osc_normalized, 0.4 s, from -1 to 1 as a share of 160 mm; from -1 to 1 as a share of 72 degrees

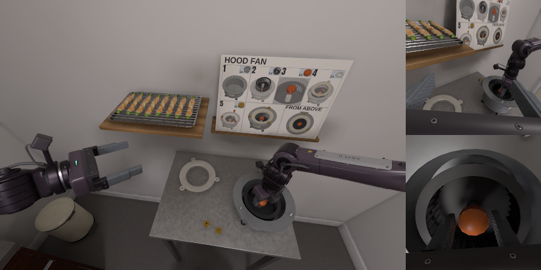R 423 -247 112, 0 0 -100, 37 -93 0, 51. L 393 195 447, 56 -80 -22, -79 -60 14, 110. Base. Head 0 44. Camera 137 1 776, 72 0 -70, 0 -100 0

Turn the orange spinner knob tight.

[0.002, 0.000, 0.000, -0.001, 0.001, 0.010, 1.00, 0.000, 0.000, 0.000, 0.000, 0.000, 0.000, -1.00, 0.000, 0.000, 0.000, 0.000, 0.000]
